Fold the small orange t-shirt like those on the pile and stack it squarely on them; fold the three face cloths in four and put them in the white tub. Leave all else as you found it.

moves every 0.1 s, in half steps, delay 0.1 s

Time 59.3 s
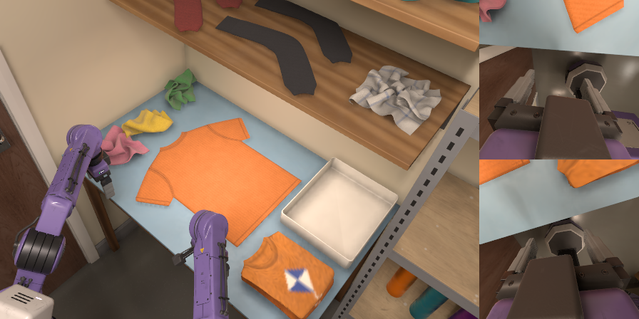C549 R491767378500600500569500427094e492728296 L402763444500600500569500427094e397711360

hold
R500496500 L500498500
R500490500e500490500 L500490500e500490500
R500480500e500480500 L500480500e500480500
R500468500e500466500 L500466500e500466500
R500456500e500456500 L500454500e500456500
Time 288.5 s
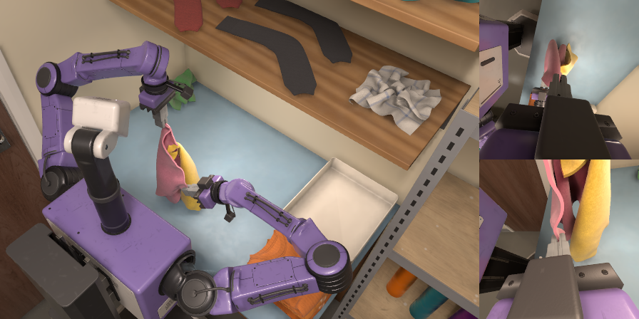C549 R470754436427555540548500588003e557700349 L452705458500600500541500591003e378686477

R525446481487506477500 L472498533500454500500
R522446486487508477500 L470498532500454500500
R516446491485508476500 L471498530500454500500
R510446495485508476500 L471498530500456500500
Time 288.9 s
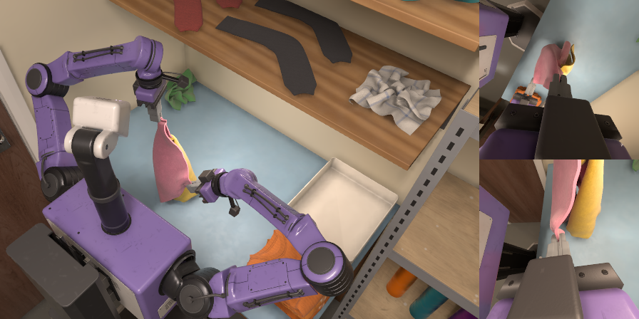C549 R474745434436566538551500586003e552689343 L448705464500600500518500598002e372685475

R506446500483508475500 L473500531500456500500
R505446504484508473500 L472500533500454500500
R506444508482508473500 L472502533502454501500
R506444508480508472500 L473502531502454501500
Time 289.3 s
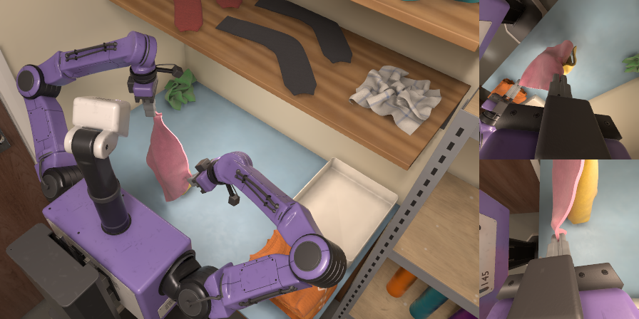C549 R475737434447578534555500584003e545678343 L443705468500600499493501600002e367686474

R507444511480508472500 L473504531500454500500
R507444511480508472500 L475504532500454500500
R508444513482508473500e450458530 L475504532500454500500
R508444513482508473500e457468534 L475504532500454500500
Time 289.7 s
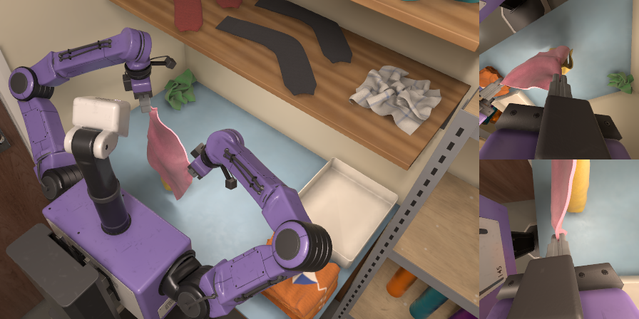C549 R476728436461588527558501581003e536669347 L439706473501600500469500595002e363686472

R508444515481508475500e458470539 L475506532500454500500
R509446516481508475500e456474542 L475506532500456500500
R507448517481508475500e459478545 L477506530502458501500
R506454515484506478500e461482542 L478506527502462501500
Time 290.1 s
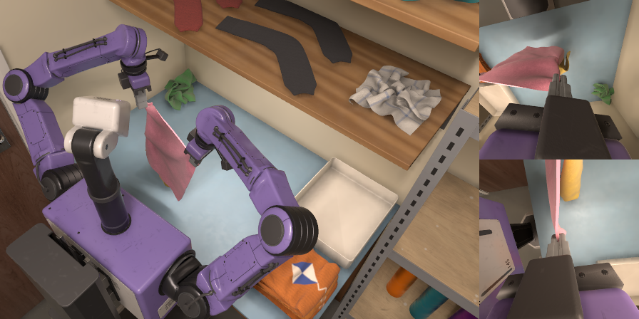C549 R478720438475595519562501579003e529665353 L435707478501600500447501585002e359687471

R504464512487506483500e466484533 L485506520500470500500
R504474508491504489500e473488523 L489504513500480500500
R504486506
hold
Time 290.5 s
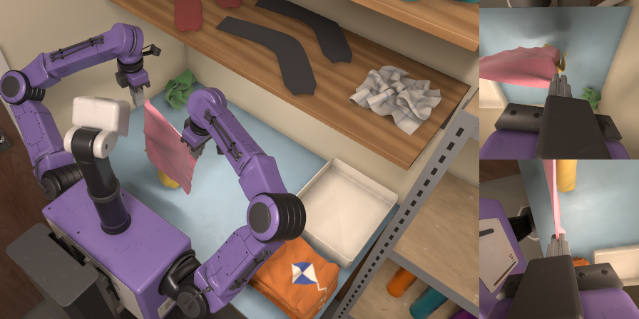C549 R478715440483598514564500577003e525663357 L433707481501600500436501577002e357688470

R502498501499500497500
hold
hold
hold
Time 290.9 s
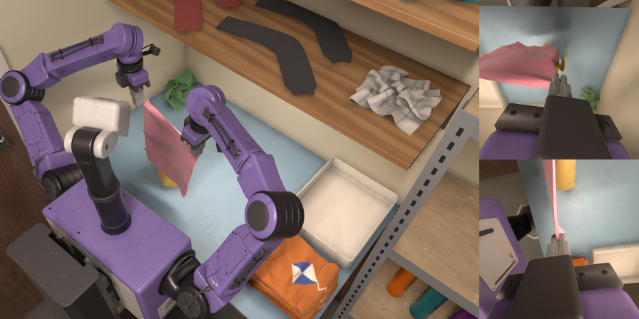C549 R478714440484598513564500577003e524663357 L433707481501600500436500577002e357688470

hold
hold
hold
R503500499
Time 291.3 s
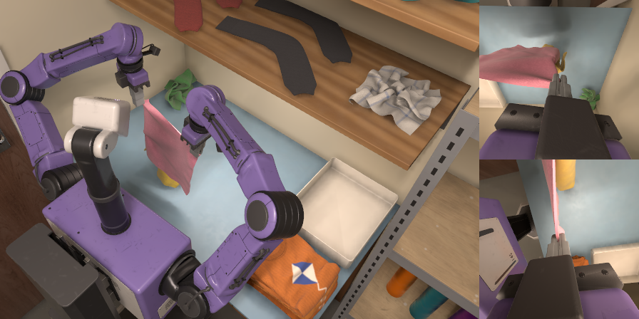C549 R478714440484598513564500577003e524663357 L433707481501600500436500577002e357688470

hold
hold
hold
hold
hold
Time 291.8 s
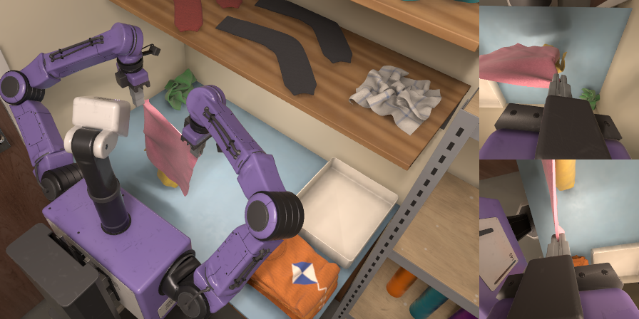C549 R479715440484598513564500577003e524663357 L433707481501600500436501577002e357688470

hold
hold
hold
R506500494 L506500496500496500500
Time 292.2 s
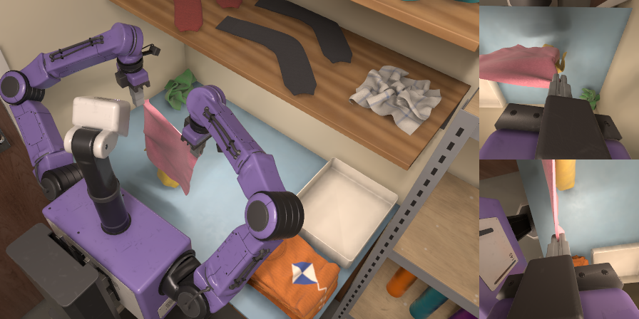C549 R479715440484598513564500577003e524663357 L433707481501600500436501577002e357688470

R515500486 L515504488500494500500
R532502475497502497500e525512481 L529510476502490501500
R550506464496502494500e538520475 L544516462502486501500
R566512455492500491500e545524467 L558522452502480501500
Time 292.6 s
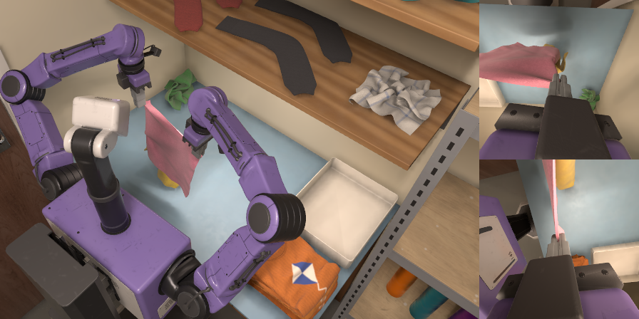C549 R481715438485598513564500577003e527664355 L435708479501600500433500574002e359686471

R577518448491500491500 L567530444500478500500
R578524448491500491500 L570538441500476500500e549482510
R578528450491502489500 L568542443500474500500
R574532455491500489500 L565546446500474500500
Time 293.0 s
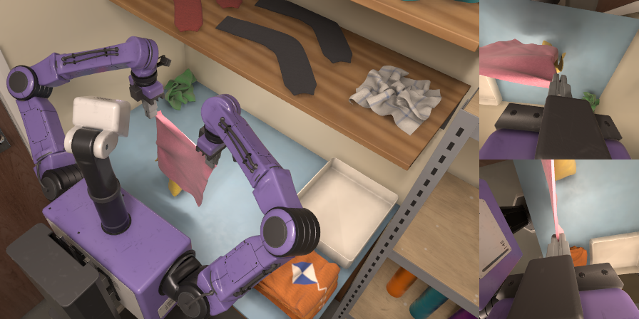C549 R493718430489599509564500577003e534668348 L446713471500600500425500566002e367683472

R573536459491500489500 L561550451500474500500
R570540462491500491500 L562556453500474500500
R571548465 L563562458500474500500
R570558467494502494500 L565570463501476498500
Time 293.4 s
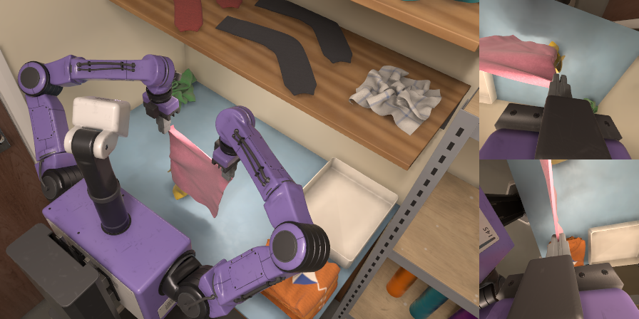C549 R504723424495600505564500577003e538671343 L456721463499600500417499555002e375680473

R571566471496502494500e541542472 L566576467501476498500
R567574476496500494500 L565582475501476498500
R563578483496500494500 L562586485501476498500
R554578495494500494500 L554588497500476500500e557518519
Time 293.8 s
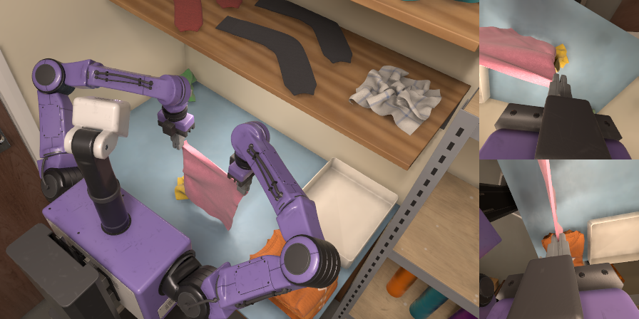C549 R515734420497600502564500577003e544678339 L466733458499600500410499544002e385680474

R547578505 L544586506500474500500
R540576520494500498500 L536584518500476500500
R535576529493500502500 L530582529501476498500
R537576535492500504500 L532582538501478498500
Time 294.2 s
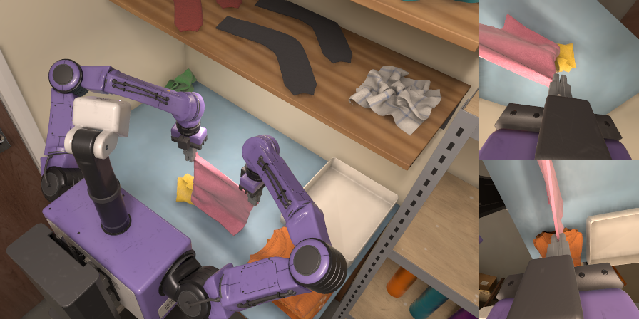C549 R522746421499600499564502577003e547682343 L473746459499600500405499532002e392684477

R539576542492500506500 L533582545501478498500
R541576547492500506500 L538580551502478501500
R544574551492500506500 L541580554502478501500e544538519
R546574551492500506500 L542578556502478501500
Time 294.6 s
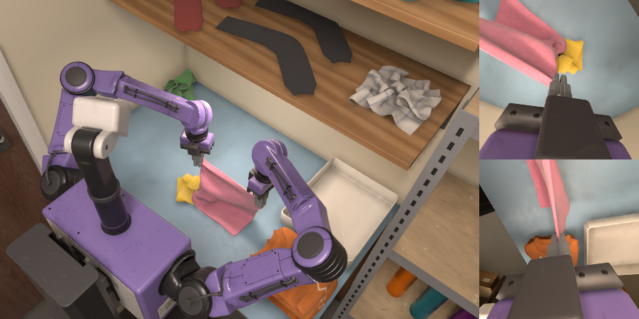C549 R528758428495600494564507577003e550686352 L479758466500600500402500522002e398688480

R547574554492500506500 L544578557502478501500
R547572554492500506500 L544576559502478501500
R547570556491500508500 L543574561502478501500
R544568557491500508500 L540570562503478499500
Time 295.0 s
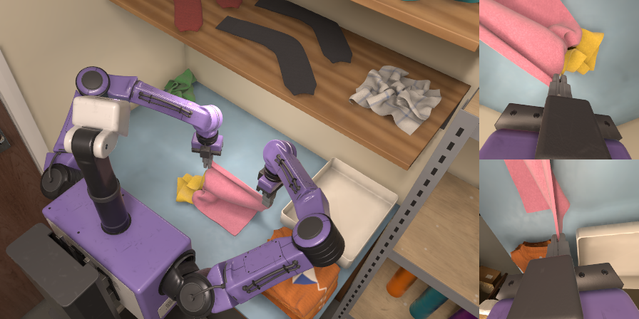C549 R535769436492599489564514576003e551691364 L486770474500600499401500510002e406695482

R543566561491500508500 L537568565503480499500
R542564565492500506500 L536568569503480499500e540548507
R540562568492500506500 L535566573502480501500e540552505
R537558565492500506500 L532560570502482501500
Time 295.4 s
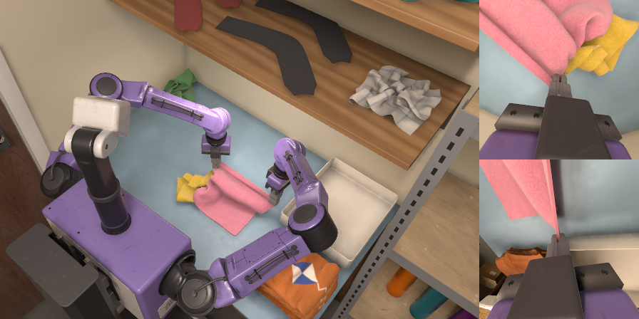C549 R541779445487598484563520575003e549699376 L492780483500600499400500500002e413702483

R533550559494500506500 L526552566504484501500
R525538546 L518540553504488501500
R519526532497500501500 L513528538504490501500
R511514518 L504516525
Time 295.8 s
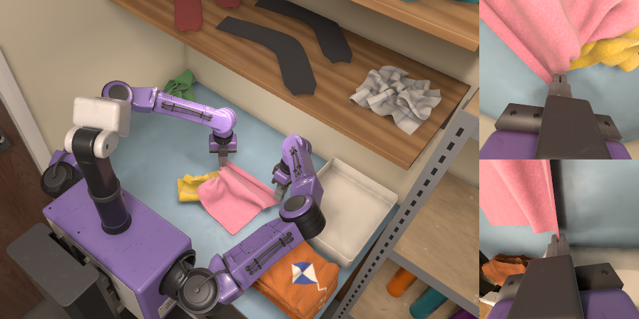C549 R546787454483597481562525574003e546708386 L497788492500600499400500492002e418707483

hold
R503502503498500499500
hold
hold
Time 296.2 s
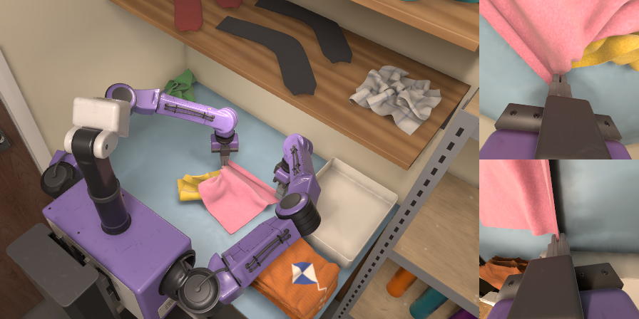C549 R547789456483597480562526574003e545709388 L498789494501600500400501491002e418708483

hold
L499502504501498503510
L499500502501498503525
L503496497500498500500
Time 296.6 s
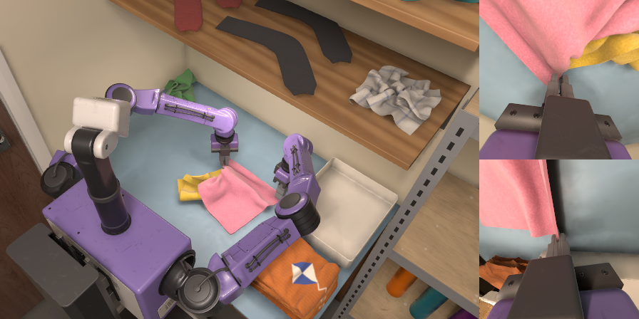C549 R547789456484597480562526574003e545709388 L497790495500600500400500490026e419708483

L504486495500496500511
L496462492500490500500
L486436491500484500506
L472428489500474500500
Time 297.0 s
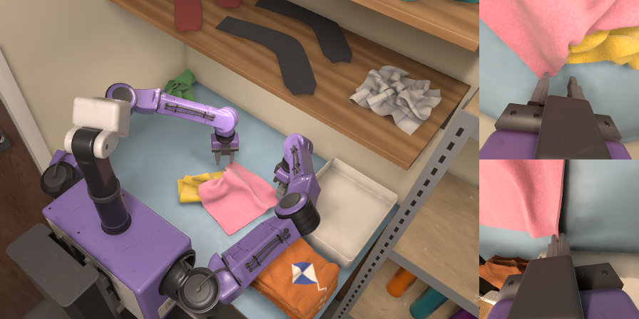C549 R547789456484597480562526574003e545709388 L498787494500600500401500487044e418705482

L460430482500464500505e456448498
L444440477499458502500e444448498
L429446472499454502505e431446498
L412452466499450502500e415444495
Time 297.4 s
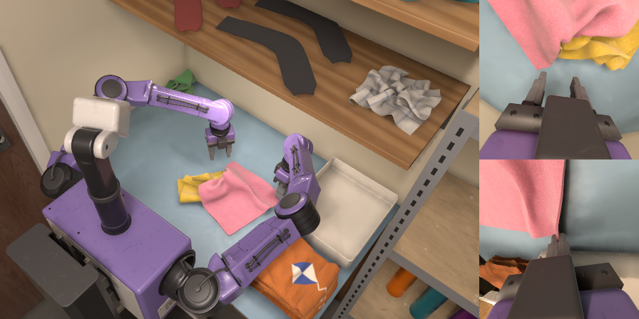C549 R547788456483597480562526574003e545709388 L491776491500600501405500469054e410697482

L395458461499450502504
L388468456500452500500
L390478457499458502500
L410486466497468501500
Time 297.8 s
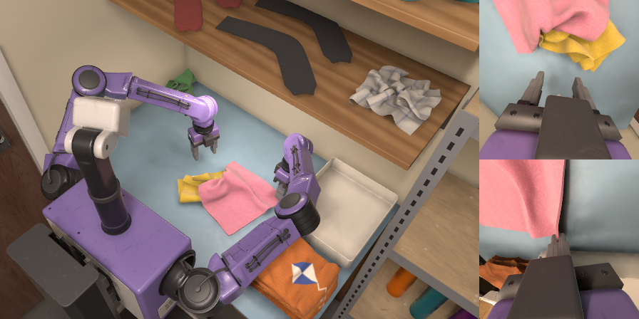C549 R547788456483597480562526574003e545709388 L476770485500600501416501445058e394688480

L433494473497478501500
L459498484497486501500
L480500491
hold
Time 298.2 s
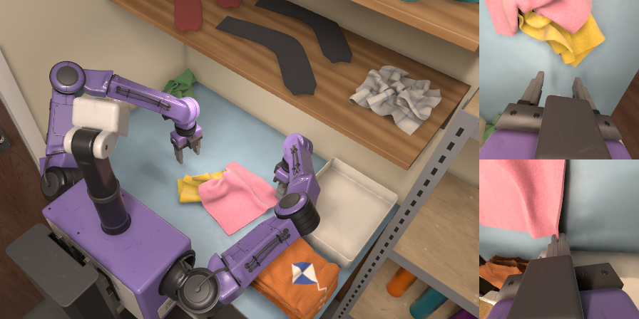C549 R547788456484597480562526574003e545709388 L465768481500600500424500436058e386686479

hold
hold
L501500498502498501500
L502500494502492501497
L505500491504484499500e507494498
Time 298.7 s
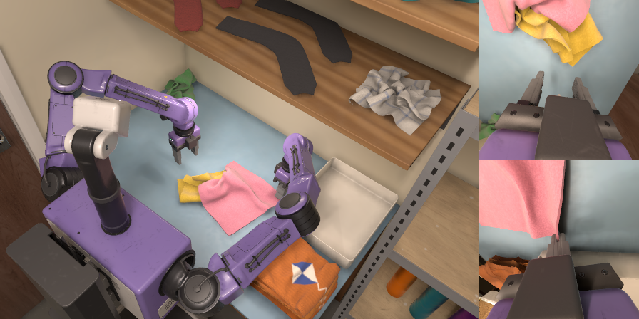C549 R547788456484597480562526574003e545709388 L465768481499600500425500434058e386686478

L509500486505474497497
L512502483505466497500
L513502481508460496497
L515504480508456496500
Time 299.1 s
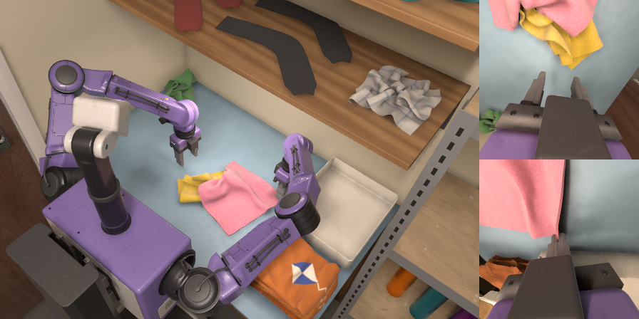C549 R547788456484597480562526574003e545709388 L466769479500600503434502425049e388683477

L515504480508454496496
L515506480508454496500
L513506481508454496496
L512508483509454497500e531474477
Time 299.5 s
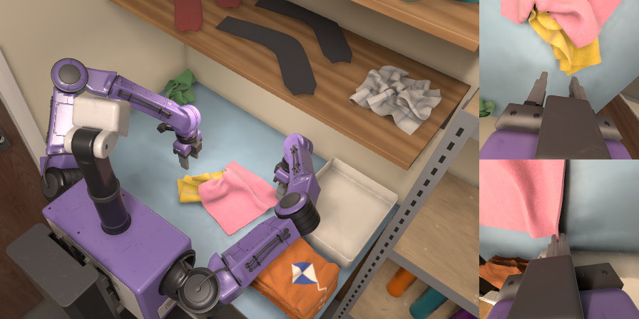C549 R547788456484597480562526574003e545709388 L469769476501600507455507411041e393678473

L511508485509454497497
L511510485508454496500
L513510487508454496496
L513512487508454496500
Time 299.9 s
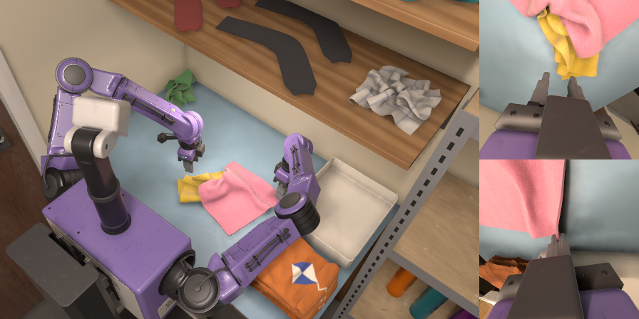C549 R547788456484597480562526574003e545709388 L471771473500599512479512403034e398675469

L512514489508454496497
L509514491508454496500
L509516491508454496497
L509524492505454497500e544494475
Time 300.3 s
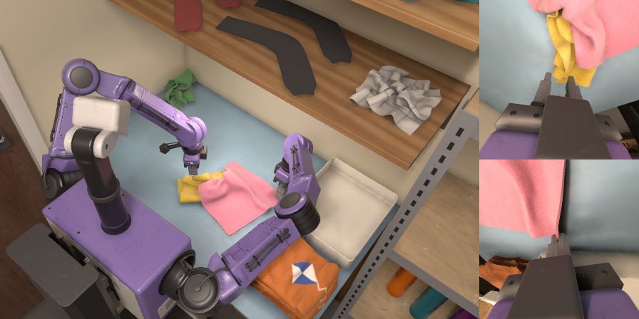C549 R547788456484597480562526574003e545709388 L473773472498599516504516401028e405671464

L508534494503454499500e546502482
L507542498500464500500e545510492
L504550501500474500496e540514499
L501552503e534518505
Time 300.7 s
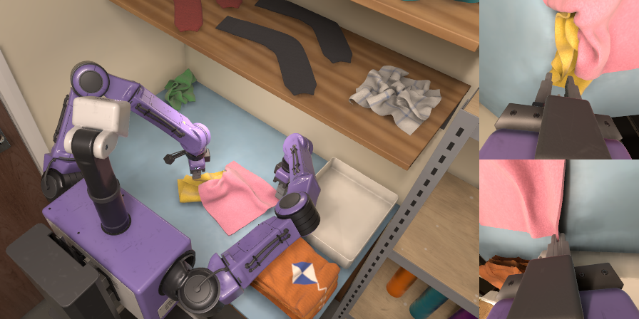C549 R547788456484597480562526574003e545709388 L474778471495598517526518405024e412672462

L499550504500494500485
L499536504
L499522502500498500497
hold
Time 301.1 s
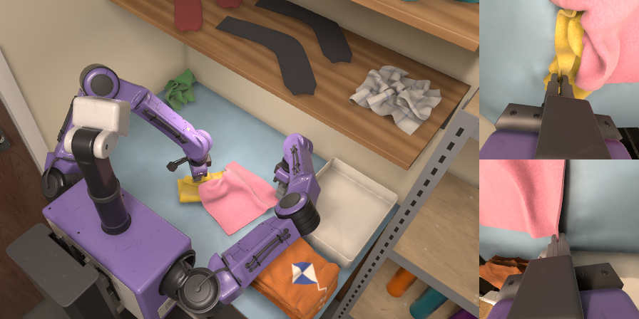C549 R547788456484597480562526574003e545709388 L474786472494598516530518406003e416674463

L500504500501500498506
hold
L498500499500500500495
hold
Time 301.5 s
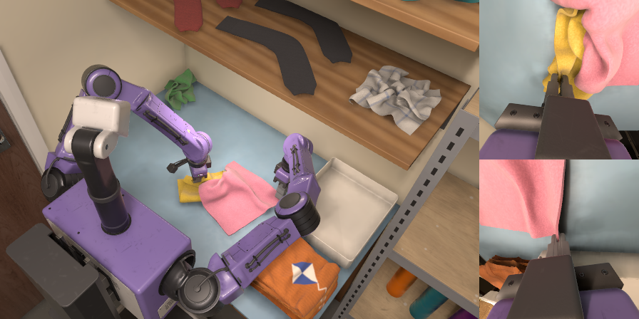C549 R547788456484597480562526574003e545709388 L474786472494598517531518406008e416674463

hold
hold
hold
L500500500500500500490
hold
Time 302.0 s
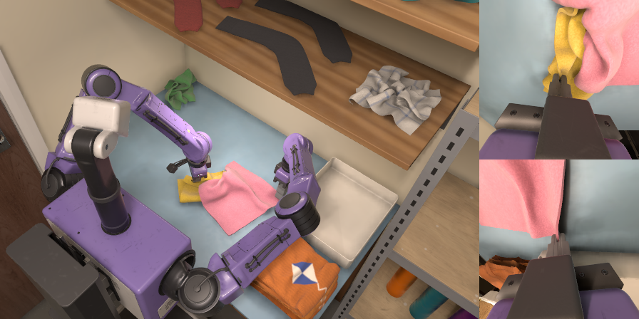C549 R547788456484597480562526574003e545709388 L474786472494598517531518407002e416674463

hold
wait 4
R500494500502500501500 L499494504498504499500
R500488500503500499500 L497486508494508498500
R500476500506500496500 L492474516491516497500
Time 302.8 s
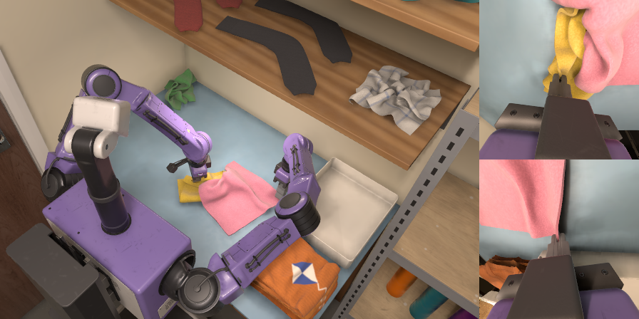C549 R547788456484597481562525574003e545708388 L474786472494599516529517406002e415674464

R499466497508500494500 L489462526484524497500
R497456497509500491500e511468468 L485452537480532496500
R496448494511500491500 L485446546478538497500
R496446494512500489500 L483448551480540497500
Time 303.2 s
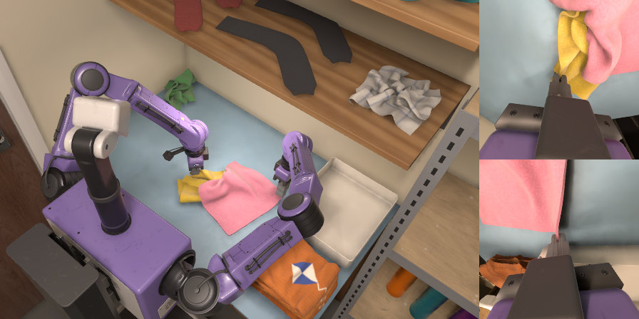C549 R547782456488598486563519575003e547704383 L472779477498600507515508401002e404676470

R496446494512500489500 L484452554485544501500
R498448493511500491500 L485456556494546506500
R498450493511500491500 L485460558501548511500e479520518
R499452491511500491500 L487464559504548512500
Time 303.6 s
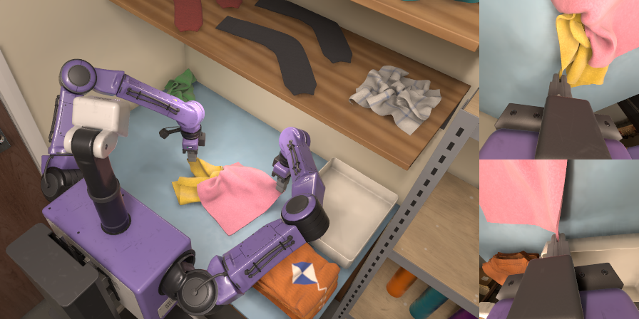C549 R546774455493599492564511576003e547698378 L469772485497600502491502400002e396680475

R497454491511500491500 L489468559506548513500
R497460489509500491500 L489474558506544513500
R497464491509500492500 L490478554506540513500
R499474491506500494500 L494484542506530508500
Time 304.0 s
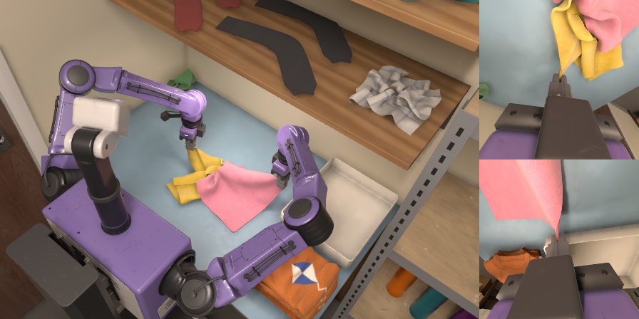C549 R546767453498600498564503577003e548693373 L467767494492599506467503406002e395682476

R500482494506500496500 L496490530504522506500
L498496518
hold
hold
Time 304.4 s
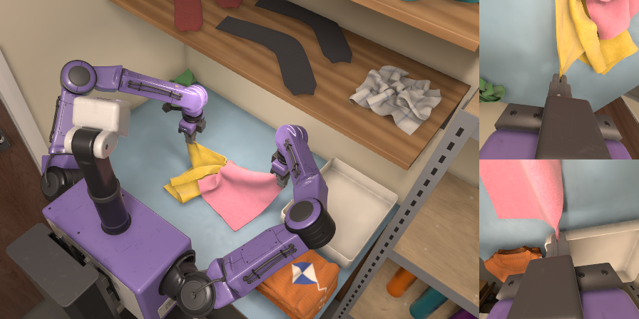C549 R546765452500600500564500577003e548691371 L467766498490599509458504409002e395683477

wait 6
L497498501
R500498500 L494498504
L491498508501502503500
R503498499 L489500509
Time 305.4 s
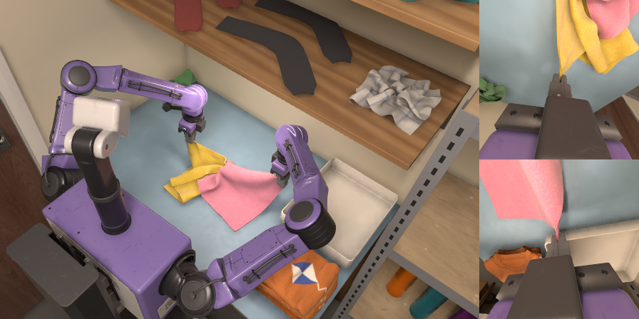C549 R546765452500600500564500577003e548691370 L467766499490599509458504409002e395683477

L489500509
L489500509
R501498498 L488498511502502501500
R501498498 L488498511
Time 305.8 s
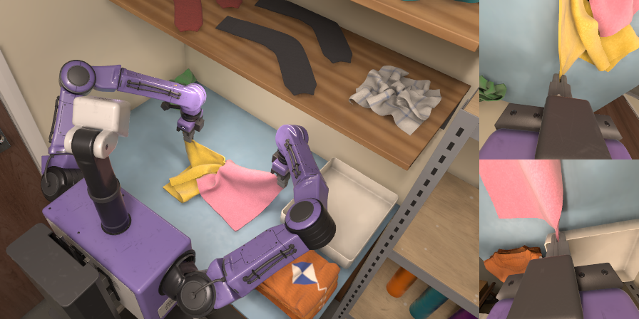C549 R546765452500600500564500577003e548691370 L465766500489599509457504410002e394683477

R501498498 L488498511
R503498499 L488498511501502503500e488506504
L488498511
R503498499 L488500511
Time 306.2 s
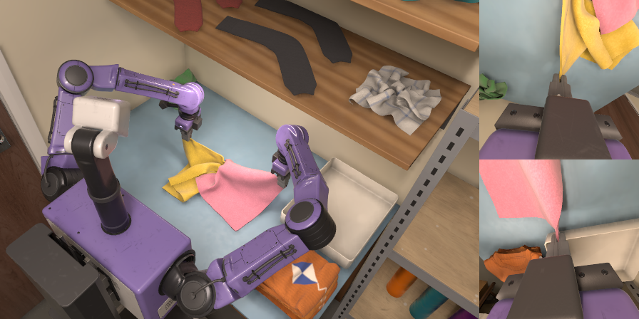C549 R546764452500600500564500577003e548691370 L463766502488599510456504410002e392684477

L486500510
L486500510
R501498498 L486498510501502503500
L488498511
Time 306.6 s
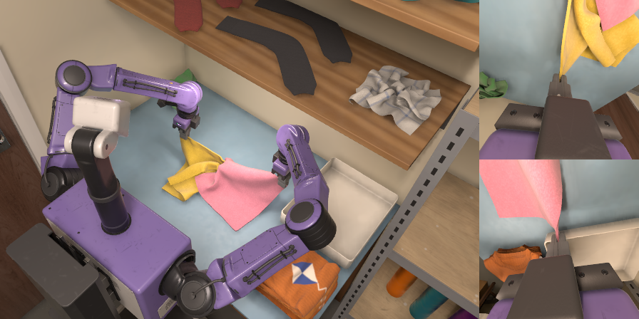C549 R547764452500600500564500577003e548691370 L461766504488599510456504410002e391684478

R503498499 L488498511
L488498511
L486498510
R501498498 L486500510502502501500
